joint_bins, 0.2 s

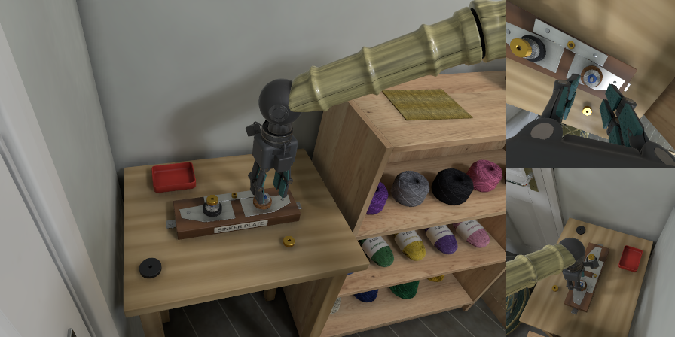R joints 138 25 36 106 -50 -58 55, 714 -133 924, 0 0 -100, -13 -99 0, 47. Torso joints 501. Base. Camera 242 250 1512, 62 -43 -66, -52 -85 7

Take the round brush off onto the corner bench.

124 122 123 122 133 133 147 108 129 128 128 128
